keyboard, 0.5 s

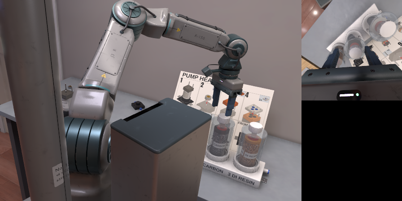R 279 433 859, 0 100 1, -41 -1 91, 66. Base. Camera 1497, 2 44 90, 100 -6 0

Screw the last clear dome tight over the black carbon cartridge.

> a51 r47 s47
